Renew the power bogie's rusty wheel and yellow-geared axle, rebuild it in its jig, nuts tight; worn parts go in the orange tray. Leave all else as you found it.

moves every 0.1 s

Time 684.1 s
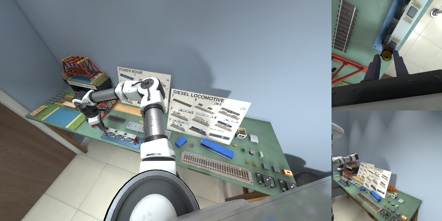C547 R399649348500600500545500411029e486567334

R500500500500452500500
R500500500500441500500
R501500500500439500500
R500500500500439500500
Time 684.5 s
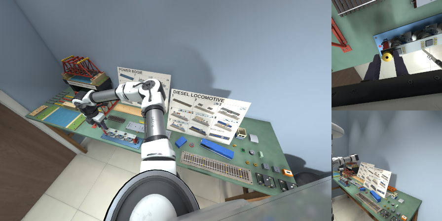C547 R399649348500600500597500475029e487569335

R500500500500439500500
R500500500500438500500
R500500500500438500500
R500500501500439500500
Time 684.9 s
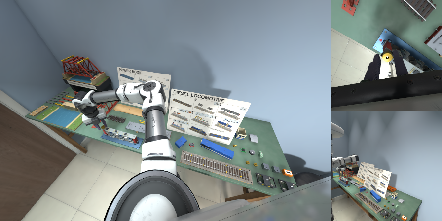C547 R399649348500600500580500560029e487571335

R500500501500439500500
R500500500500438500500
R500500499500438500500
R500500500499439500500
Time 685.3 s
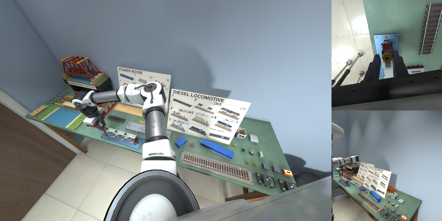C547 R399649348500600500503500600029e488572335

R500500500499439500500
R500500500500439500500
R500500500500438500500
R500500500500438500500
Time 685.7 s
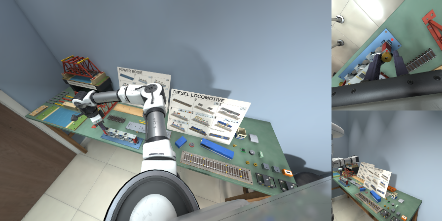C547 R399649348500600500424500565029e488574335

R500500500500439500500
R500500500500439500500
R500500500500438500500
R500500500500438500500
